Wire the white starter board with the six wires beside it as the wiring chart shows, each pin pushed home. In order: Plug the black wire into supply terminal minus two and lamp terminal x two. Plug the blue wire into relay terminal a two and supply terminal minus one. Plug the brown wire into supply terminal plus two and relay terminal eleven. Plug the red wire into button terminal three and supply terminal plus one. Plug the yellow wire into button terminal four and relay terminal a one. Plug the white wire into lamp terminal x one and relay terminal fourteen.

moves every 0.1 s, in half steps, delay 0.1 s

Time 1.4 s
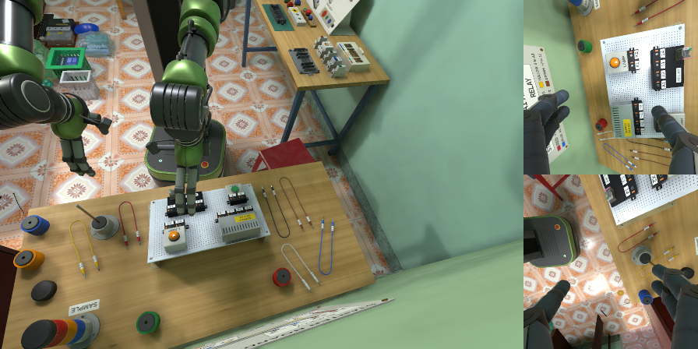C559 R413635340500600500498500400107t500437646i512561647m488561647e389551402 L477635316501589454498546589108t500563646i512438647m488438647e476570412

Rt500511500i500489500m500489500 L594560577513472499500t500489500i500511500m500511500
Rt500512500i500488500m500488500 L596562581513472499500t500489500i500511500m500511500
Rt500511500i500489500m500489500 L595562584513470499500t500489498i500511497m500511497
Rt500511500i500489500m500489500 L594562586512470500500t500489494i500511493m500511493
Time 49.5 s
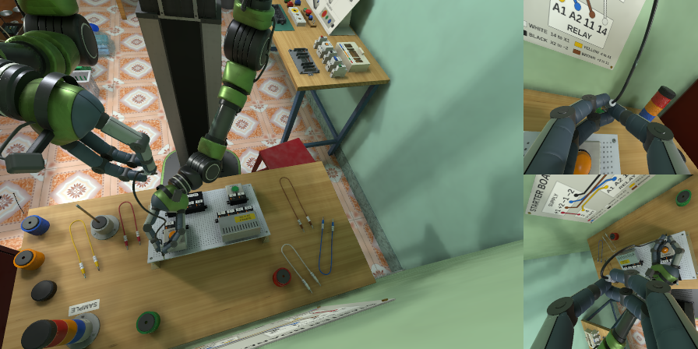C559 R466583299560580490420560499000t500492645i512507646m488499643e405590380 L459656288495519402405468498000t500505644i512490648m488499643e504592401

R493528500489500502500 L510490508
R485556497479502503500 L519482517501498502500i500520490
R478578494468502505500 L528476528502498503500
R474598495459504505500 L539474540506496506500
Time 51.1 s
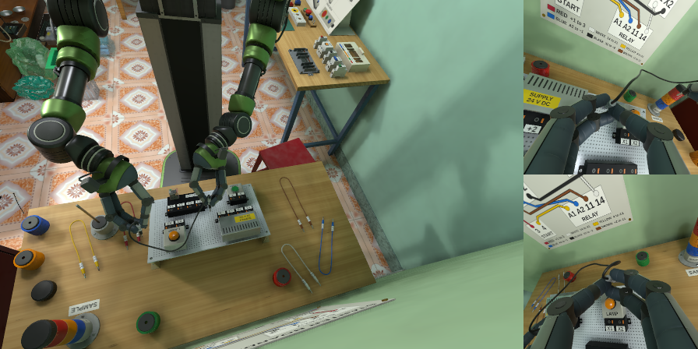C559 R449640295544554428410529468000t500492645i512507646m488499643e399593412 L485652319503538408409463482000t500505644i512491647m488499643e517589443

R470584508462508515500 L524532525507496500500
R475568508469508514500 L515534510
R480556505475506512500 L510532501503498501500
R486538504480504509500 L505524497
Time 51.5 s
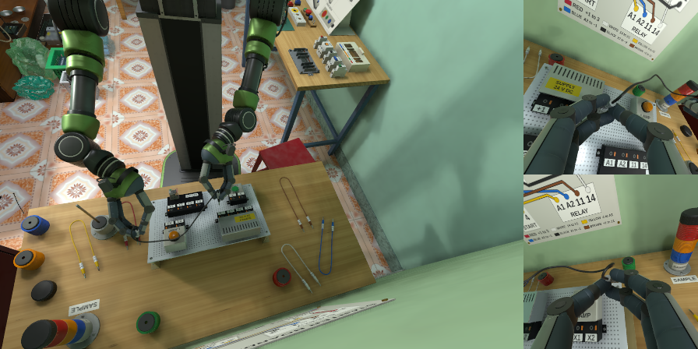C559 R444654296536540416407514467000t500492645i512507646m488499643e399593413 L489656324505543410410464478000t500505644i512491647m488499643e516588447

R490526503488502507500 L503518498
R495514503493502504500
hold
R499500503
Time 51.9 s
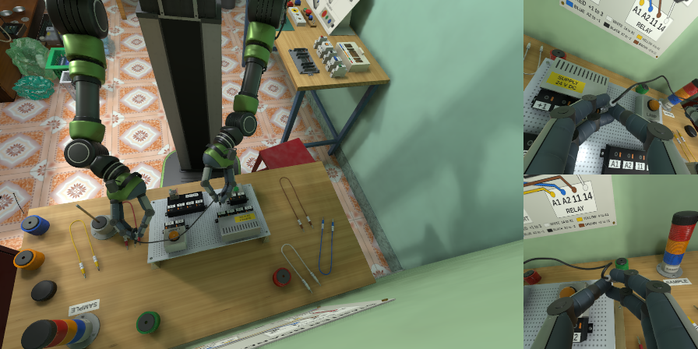C559 R442659296532534412406507468000t500492645i512507646m488499643e399593411 L490660324506543410410463477000t500505644i512491647m488499643e515589445

hold
hold
L502506499
L504514495t500488495i500522489
L507524492498500501500
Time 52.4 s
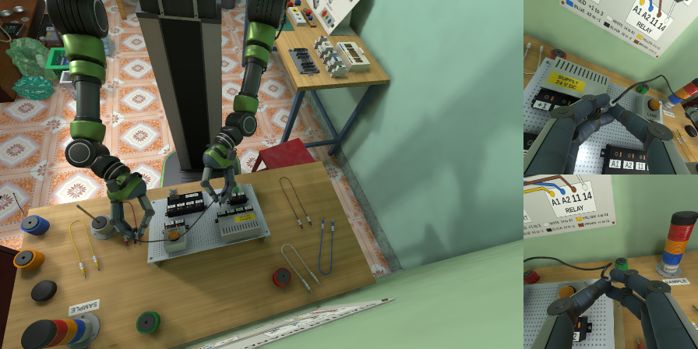C559 R442659297532534412405506468000t500492645i512507646m488499643e399593411 L490660324506543410410463477000t500505644i512491647m488499643e515589444

L506532490
L507530492
L505522493
L502512496
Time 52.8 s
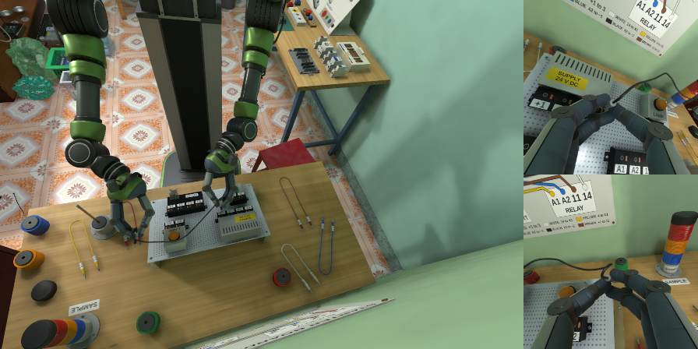C559 R442659297532534412405506468000t500492645i512507646m488499643e399593411 L491665322505543410410463477000t500506644i512491647m488499643e514590440

hold
hold
L499500503
hold
hold
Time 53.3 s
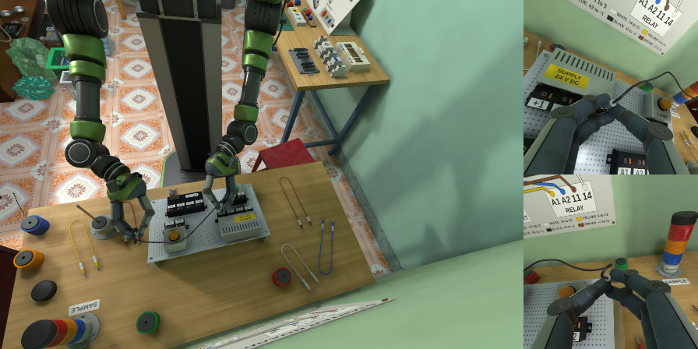C559 R442659297532534412405506468000t500492645i512507646m488499643e399593411 L492666321505543410410463477000t500506644i512491647m488499643e513590438

hold
L499500503
L499502503499500498500
L501504502
L500504500t500488495i500522488
L500504500
L500504500
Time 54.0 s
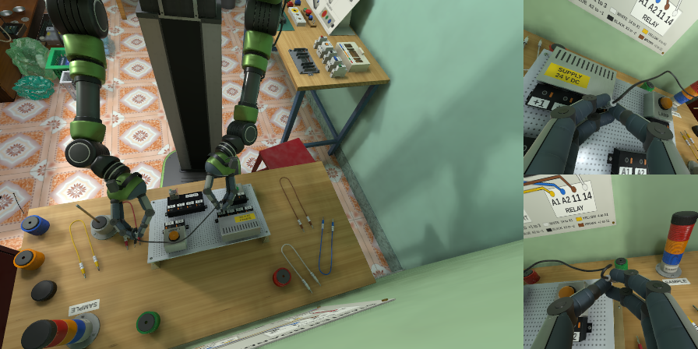C559 R442659297532534412405506468000t500492645i512507646m488499643e399593411 L492667321506542410410463477000t500506644i512491647m488499643e513591438

L500504500
L500504500
L500504500
L502504499
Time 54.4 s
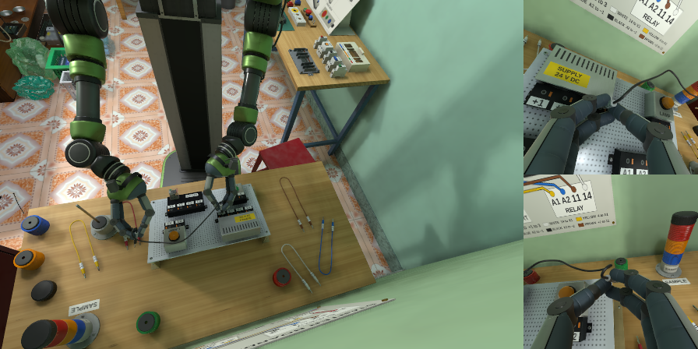C559 R442659296532534412405506468000t500492645i512507646m488499643e399593411 L492668321506542410410463477000t500506645i512491647m488499643e513591437

L502504499
L502504499
L500502500
Ri500481490
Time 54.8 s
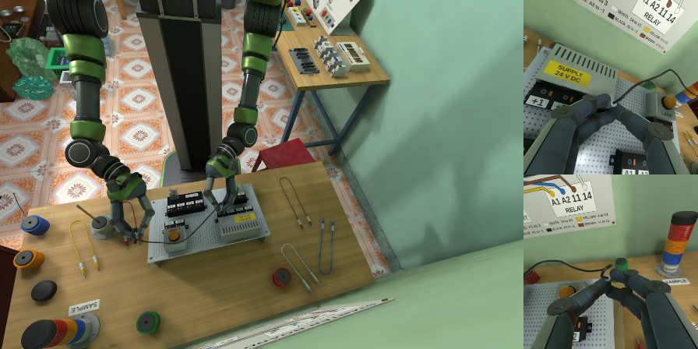C559 R442659296532534412405506468000t500492645i512507646m488499643e399593411 L492669321506542410410463477000t500506645i512491647m488499643e513591436

hold
hold
L500502500t500480488i500528483m500512493
L501506497t500476485i500531480m500516491
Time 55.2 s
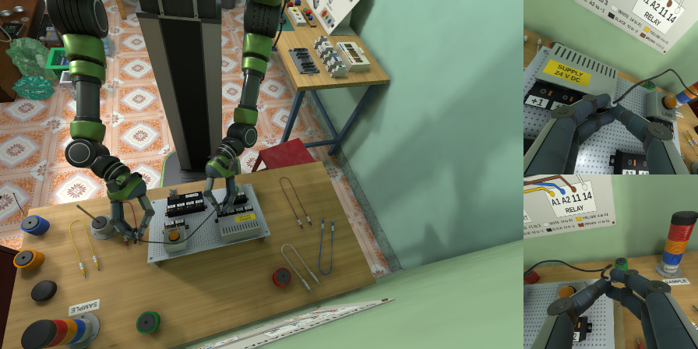C559 R442659296532534412405506468000t500492645i512507646m488499643e399593411 L492669321506542410410463477000t500506645i512491647m488499643e513591436

L502510496t500475485i500532480m500516491
L502510496t500476486
L501508497
Li500532479
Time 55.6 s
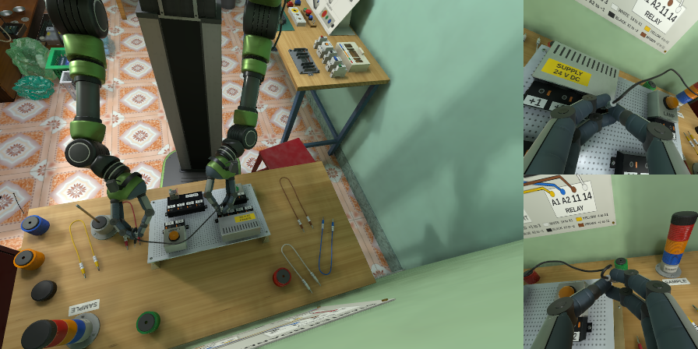C559 R442659297532534412405506468000t500492645i512507646m488499643e399593411 L492670320506542409410463477000t500505644i512491647m488502642e512591434

hold
hold
L503504498
L504506495
L504508495
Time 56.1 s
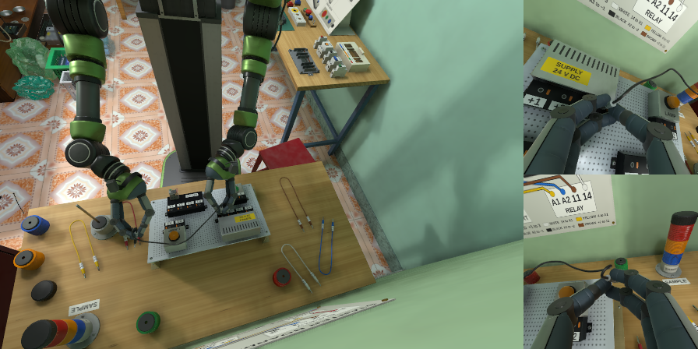C559 R442659297532534412405506468000t500492645i512507646m488499643e399593411 L492671320506542410410463477000t500505644i512491647m488502642e512592434

L502508496
L502508496
hold
hold
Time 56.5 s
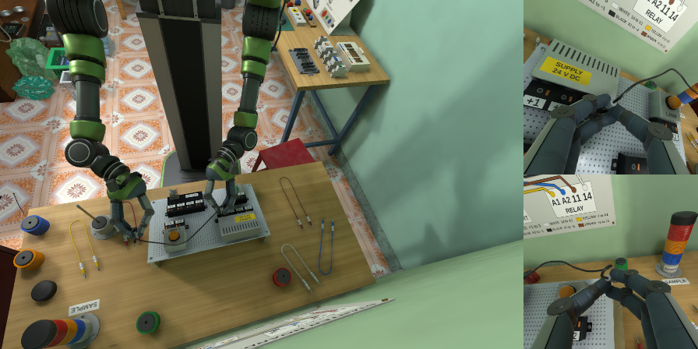C559 R441659297532534412405506468000t500492645i512507646m488499643e399593411 L492671319505542409410463478000t500505644i512492647m488502642e512592433

hold
L503508501i500533479m500514491
L502508503
hold
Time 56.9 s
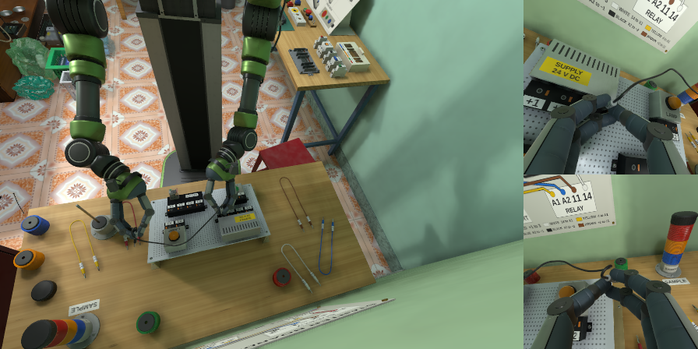C559 R442659297532534412405506468000t500492645i512507646m488499643e399593411 L492671319505542409410463478000t500505644i512492647m488502642e512592433

L501508502
L501508497
L500508496
L501508495
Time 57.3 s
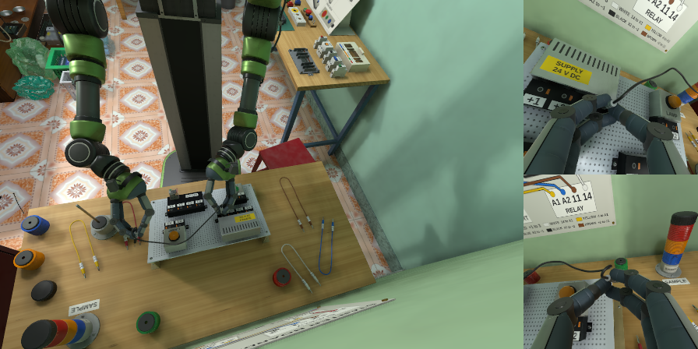C559 R442659297532534412405506468000t500492645i512507646m488499643e399593411 L492671320506542409410463478000t500505644i512492647m488502642e512592433

hold
L504508495
L506508494
L507506496
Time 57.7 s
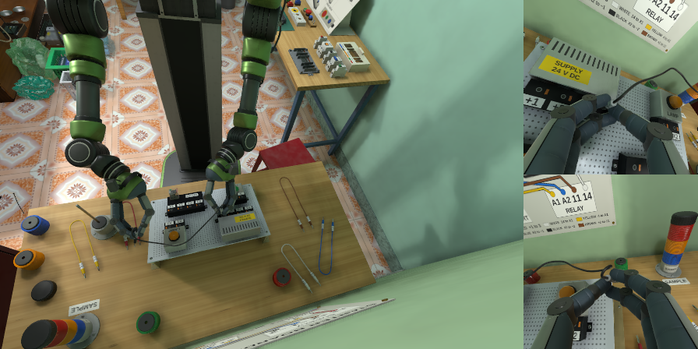C559 R442659297532534412405506468000t500492645i512507646m488499643e399593411 L492672319506542409410463477000t500505644i512492647m488502642e512592432

L508506498
L506508499
L506508499
L505508501
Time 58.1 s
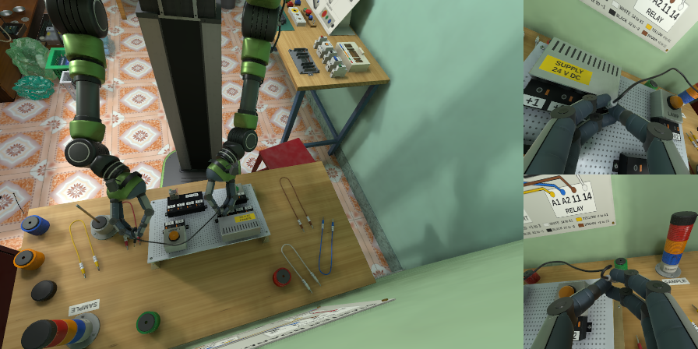C559 R441659297532534412405506468000t500492645i512507646m488499643e399593411 L492672319505542409410463478000t500505644i512492647m488502642e512592432

hold
L503508501
Rt500514493
L500508500
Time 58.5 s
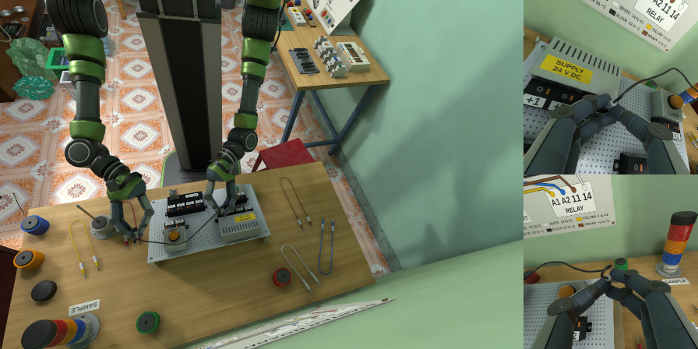C559 R441659297532534412405506468000t500492645i512507646m488499643e399593411 L492672319505542409410463478000t500506644i512492647m488502642e512592432

L501506497i500533478
hold
hold
L503506498
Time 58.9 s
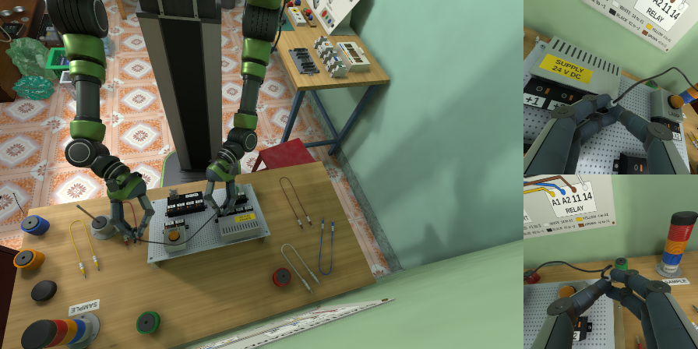C559 R442659297532534412405506468000t500492645i512507646m488499643e399593411 L492672319505542409410463478000t500505644i512492647m488502642e512592431

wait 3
R504494507501500497500 L502500503t500488494i500518491m500507496
R507488517505502493500 L501494506t500501500i500501500m500501500
R516476532509502483500 L501492506t500501500i500499500m500499500
R525466550514504476500 L501492506t500502500i500497500m500497500
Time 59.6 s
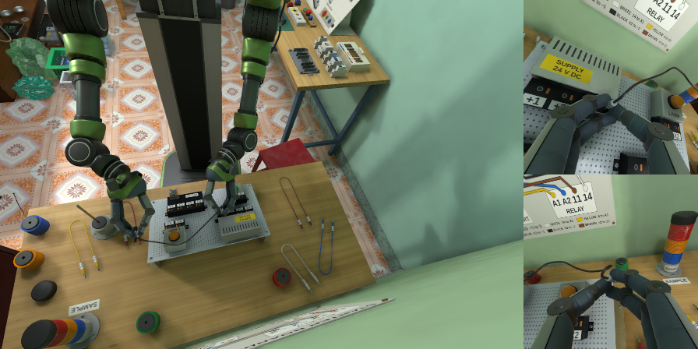C559 R442659298532534412405508468000t500492645i512507646m488499643e399593412 L492672319506542410410463477000t500507644i512491647m488502642e512592432

R536466565518504471500 L500492516t500502499i500497499m500496499
R542472573523504468500 L498486529t500507500i500494499m500490501
R545488569524504470500 L496476556t500509501m500488503
R544504560523502473500 L494468577t500506501i500496500m500489504
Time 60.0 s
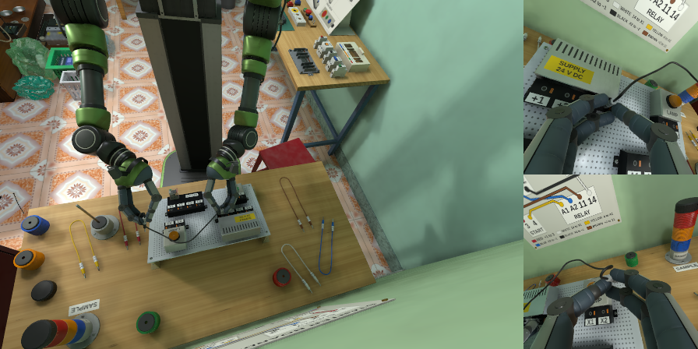C559 R447654306536538414407525472000t500492645i512507646m488499643e397592421 L492671321506543410410463477001t500511644i512488647m488497642e512591435

R538524541518500480500 L496468600502504499500m500492503
R529536522513500486500 L497478613506508499500
R520536507507500492500 L503506616511510496500m500497501
R512530500504500495500 L508532609517510493500
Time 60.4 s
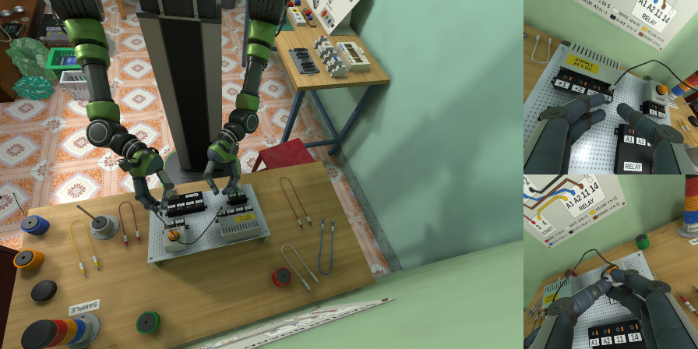C559 R454656314540542419411540477000t500492645i512507646m488499643e394591423 L492666336504544410409464478014t500517645i512484647m488486646e516587449

L514554591522508490500
L516564574524504490500m500499500
R499502498 L514562559524504490500
L509552548521502492500
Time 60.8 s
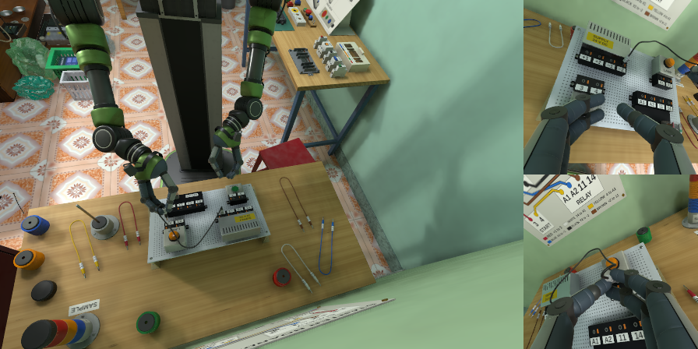C559 R456660314541543419412542478000t500492645i512507646m488499643e395592420 L494673352503553415407471479015t500517645i512484647m488485647e514583458

L507540535515502494500
L504526523510502497500
L503514512
hold
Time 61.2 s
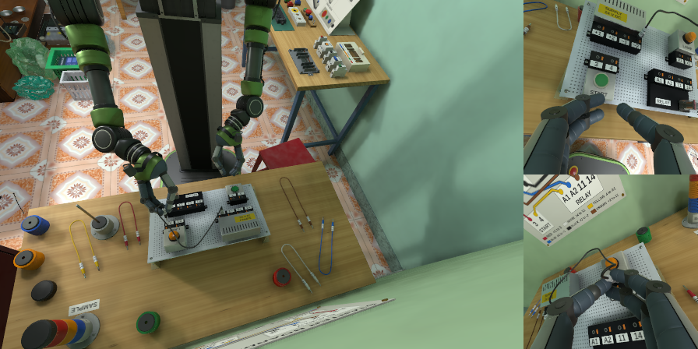C559 R455660314541543419412542478000t500492645i512507646m488499643e395592420 L495681359504561421405477478015t500517645i512484647m488484647e510583459

L499502503502500499500
hold
hold
hold
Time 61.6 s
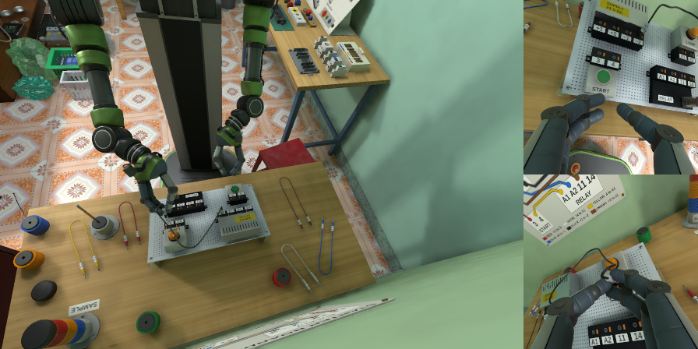C559 R455660314541543419412542478000t500492645i512507646m488499643e395592420 L495682359504562421405477478015t500517645i512484647m488484647e510583459

hold
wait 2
R500502500 L499500498
hold
hold
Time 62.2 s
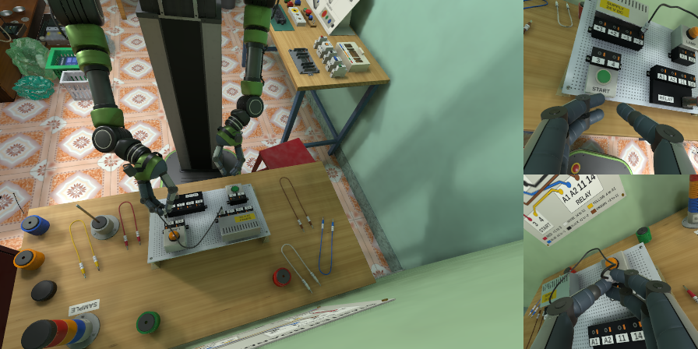C559 R455660314541543419412542478000t500492645i512507646m488499643e395592420 L495682359504562422405478477015t500517645i512484647m488484647e510582459

hold
R500506496 L500500500
R500514493
R501524490
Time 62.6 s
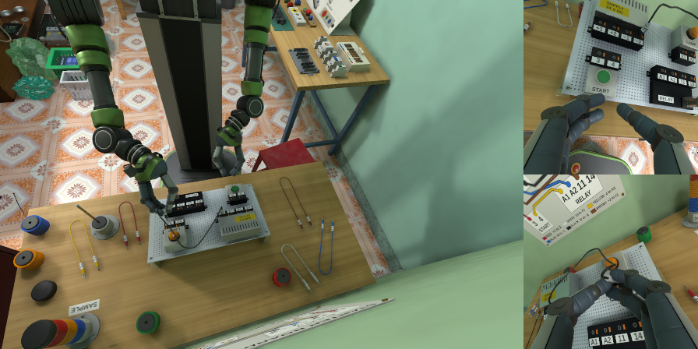C559 R455661314541543419412542478000t500492645i512507646m488499643e395592420 L495682359504562422405478477015t500517645i512484647m488484647e510583459

R503530489501500502500
R501528490
R502522492
L500500500
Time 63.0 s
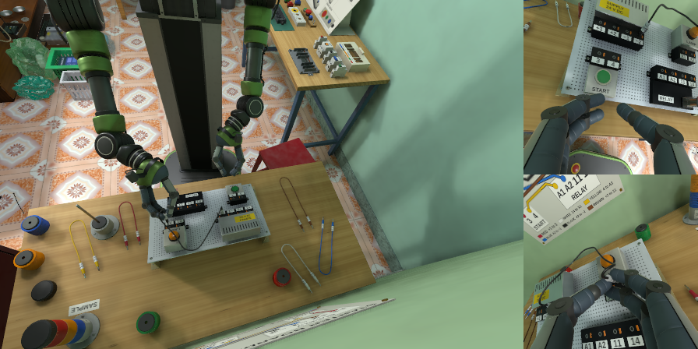C559 R456665312541543420412542478000t500492645i512507646m488499643e397593415 L495682359504562422405478477015t500517645i512484647m488484647e510583459

hold
hold
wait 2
R500500500503500501500
R500500500504500502500
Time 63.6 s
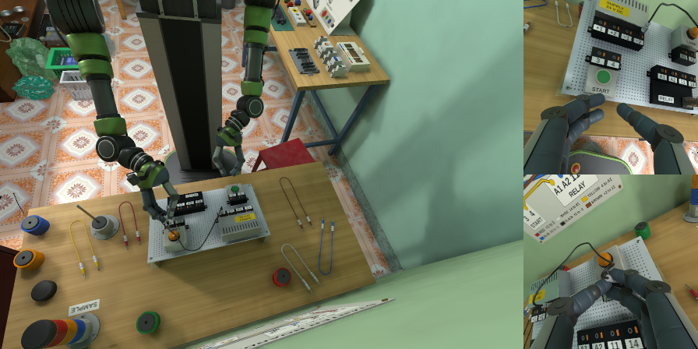C559 R456667311541544420412541478000t500492645i512507646m488499643e397593414 L495682359504562421405477477015t500517645i512484647m488484647e510583459

R499502498
R499504498
hold
R500504500
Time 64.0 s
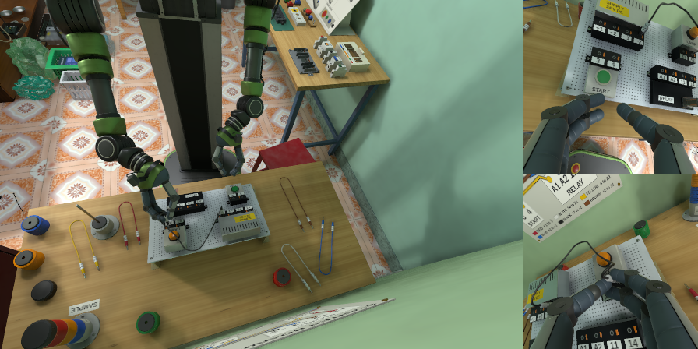C559 R456667311540545420411541479000t500492645i512507646m488499643e397593414 L495682359504562421405477477015t500517645i512484647m488484647e510583459

R500504500
R500506500
R501506497
R501506497
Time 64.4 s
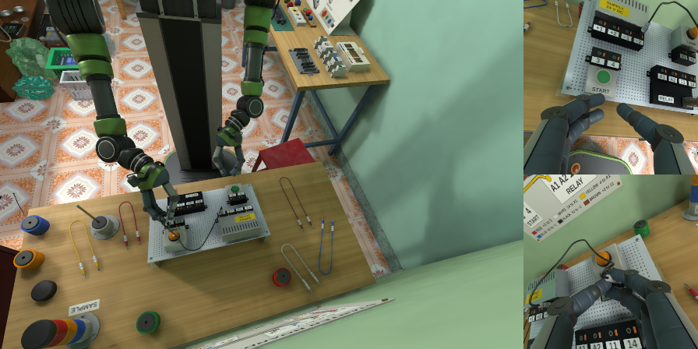C559 R456668311540545420411541478000t500492645i512507646m488499643e397593413 L495682359504562421405477477015t500517645i512484647m488484647e510583459

R501506497
hold
hold
R499504498
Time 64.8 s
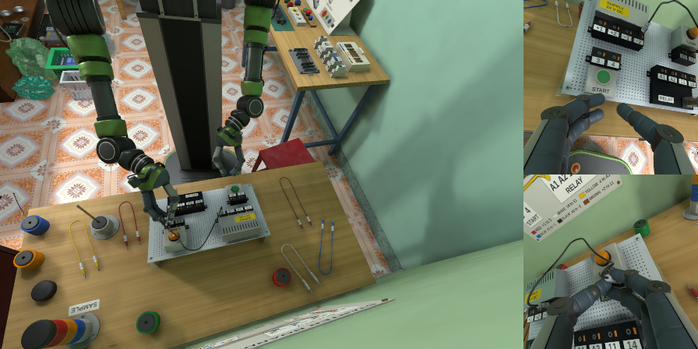C559 R456668311540545420411541478000t500492644i512507646m488499643e398593412 L495682359504562421405477477015t500517645i512484647m488484647e510583459

hold
hold
R501506497t500516492i500478488m500491496
R501508495t500524486i500472483m500485491
R500512493t500525485i500471482
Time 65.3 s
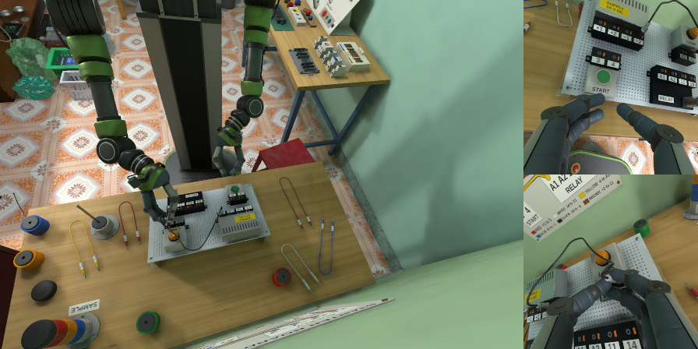C559 R456669311540545420411541478000t500492644i512507646m488498643e398593412 L495682359504562421405477477015t500517645i512484647m488484647e510583459

R502514492t500525485m500485491
hold
hold
hold
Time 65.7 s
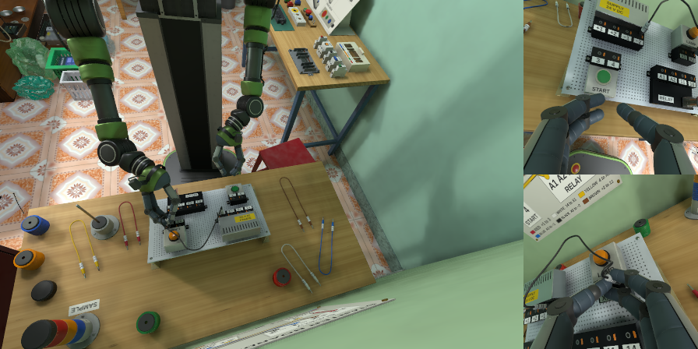C559 R456670310540545420411541478000t500493644i512507646m488496642e398593410 L495682359504562421405477477015t500517645i512484647m488484647e510583459

hold
R500512496
R500514496t500525485i500470481m500486491
R500516496
R500516496
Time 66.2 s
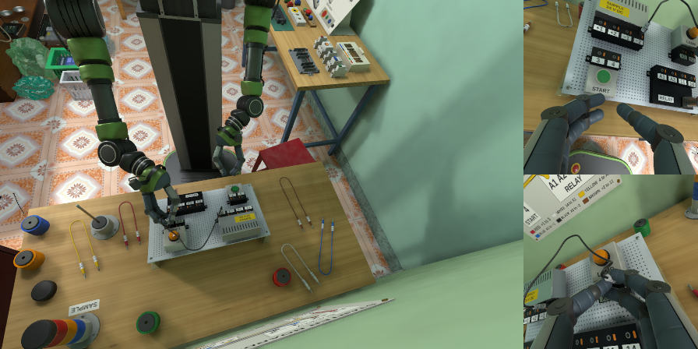C559 R457670310540544420411541478000t500493644i512507646m488496642e398593410 L495682359504562421405477477015t500517645i512484647m488484647e510583459

R500512493
hold
hold
hold
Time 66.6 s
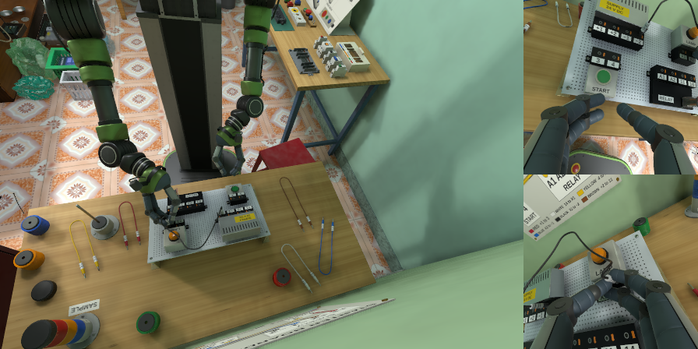C559 R456671310540545420411541478000t500493644i512507646m488496642e399593409 L495682359504562421405477477015t500517645i512484647m488484647e510583459

R500510496
R499512494
R499514494
R500516493
hold
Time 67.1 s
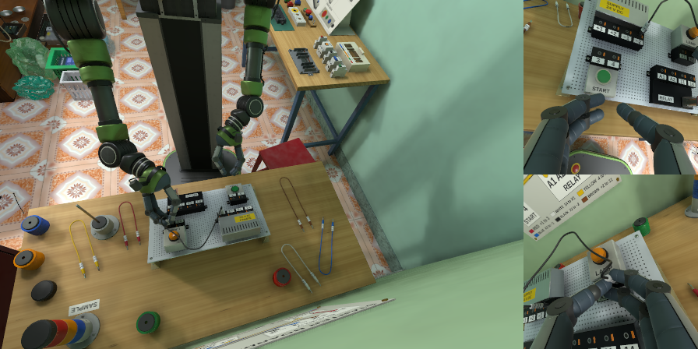C559 R456671310541544420411541478000t500493644i512507646m488496642e399593408 L495682359504562421405477477015t500517645i512484647m488484647e510583459

Rt500529481i500475487
hold
hold
R498508497t500515492i500486494m500493496 L502490487498500501500
R496502500t500499500i500499500m500499500 L504478475497500502500
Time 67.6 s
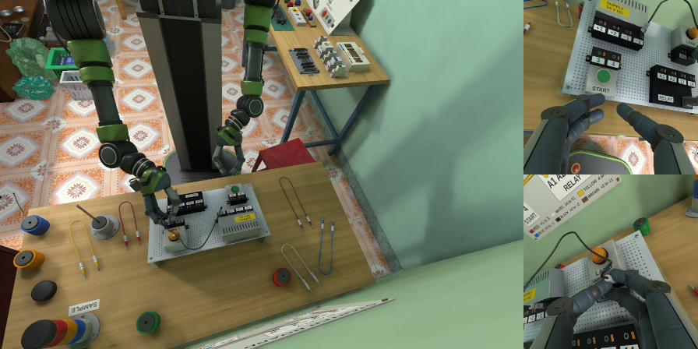C559 R456671310541544420412541478000t500494643i512507646m488496642e399593408 L495682360504562421405477477015t500517645i512484647m488484647e510583459

R496500500t500498500i500501500m500501500 L506456455490500503500
R497500502t500498500i500503500m500503500 L509436437488500503500
R493496511t500498500i500504500m500504500 L514424418488502503500
R486488527t500494501i500507500m500512502 L521420405489504502500
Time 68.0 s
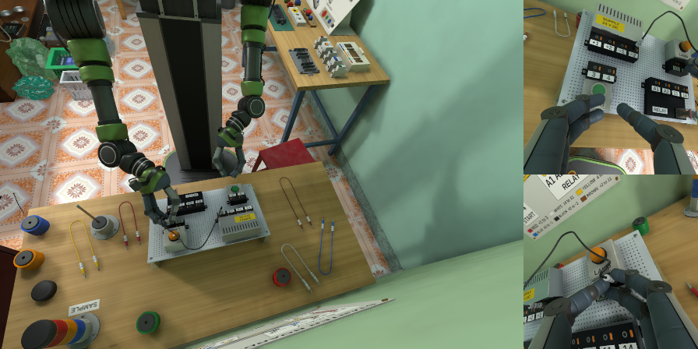C559 R456671310540545420411541478000t500490644i512509646m488497642e399593409 L496676353503559419406475478015t500517645i512484647m488484647e506583459

R475468549t500492501m500514503 L526426394
R467444563497498499500m500513503 L531434387499504498500
R467412551493494495500t500498500m500509502 L539444385502504496500
R474386527487488494500 L547452382507504496500
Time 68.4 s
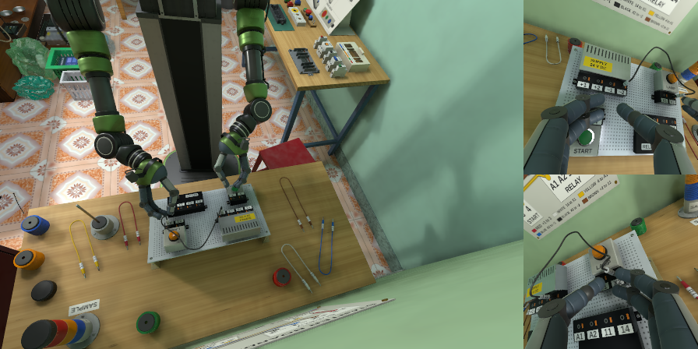C559 R453667316540545421411541478013t500483645i512515646m488510645e396592419 L500664337501555417405474481015t500517645i512484647m488484647e502585453

R486372499483486491500t500501500m500503501 L563460389509504495500
R492368482482484492500m500502501 L577468395511504496500
R496366473482482492500 L597478413515502494500
R495366471482482492500 L612484430517502493500
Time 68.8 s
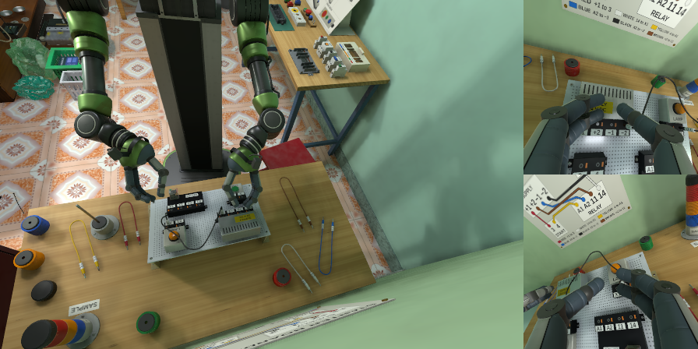C559 R450648318547537420415542469016t500483645i512516646m488515646e396590430 L509656318501558419404477483015t500517645i512484647m488484647e502590440

R494372474483482494500 L624490455519502493500
R492382479484484496500 L632492472519504493500
R492398482486486496500 L635494486522506494500
R494416485489490497500 L637492492522506494500
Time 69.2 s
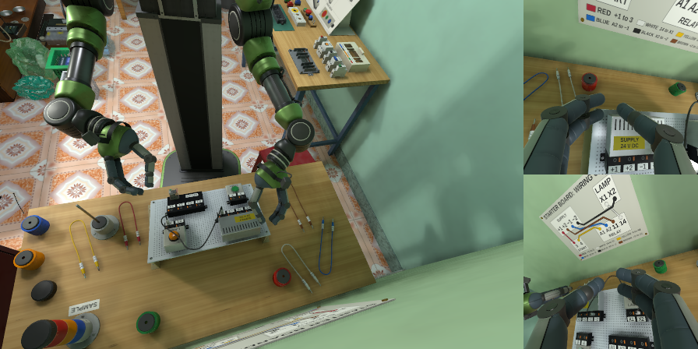C559 R449626314557528422420541457016t500483645i512516646m488516647e399590431 L528655308501566425403482483015t500517645i512484647m488484647e505593424

R496438489491492496500 L636488495525506495500
R499458494 L633482494526506494500
R498478497 L625474492525506492500
L612468490524506493500
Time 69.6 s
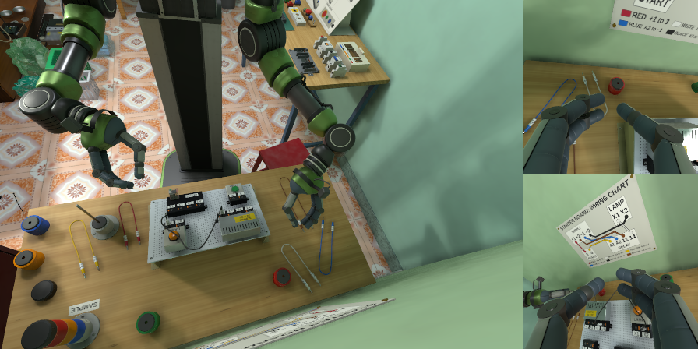C559 R448614311561523424423540450016t500483645i512516646m488516647e400590429 L550653306501575434402487484015t500517645i512484647m488484647e514593411

L593466490521504492500
R498498504 L575468489518502494500
L552474490513502495500
L534482494
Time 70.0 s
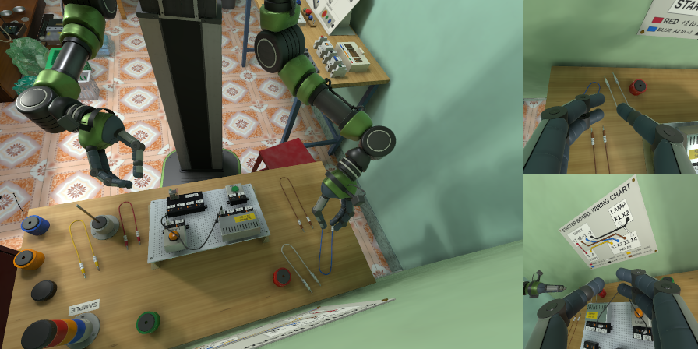C559 R448613311561523424423540450016t500483645i512516646m488516647e400590429 L567649304502583444401493486015t500517645i512484647m488484647e524591400

L517490497505500497500
L507494500
hold
hold
